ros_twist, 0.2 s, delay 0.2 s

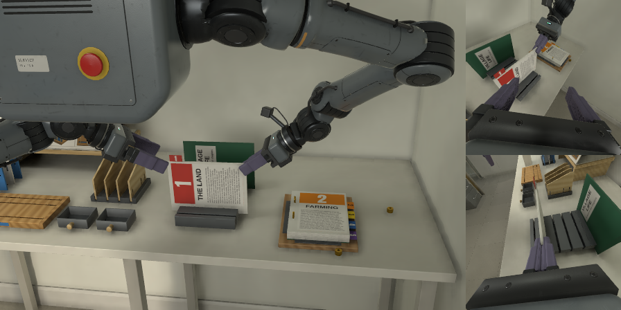R 366 -198 150, 0 80 -60, 100 0 0, 4. L 224 -16 238, 39 -73 -56, -88 -47 0, 94. Base. Camera -711 -369 673, 90 17 -41, 17 -98 -4

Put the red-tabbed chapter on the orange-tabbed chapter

right_twist: {linear: {x: -0.028, y: -0.056, z: 0.044}, angular: {x: 0.27, y: 0.25, z: -0.30}}
right_gripper: {position: 0.000}
left_twist: {linear: {x: 0.000, y: 0.000, z: 0.000}, angular: {x: 0.00, y: 0.00, z: 0.00}}
left_gripper: {position: 0.094}
cmd_vel: {linear: {x: 0.000, y: 0.000}, angular: {z: 0.00}}
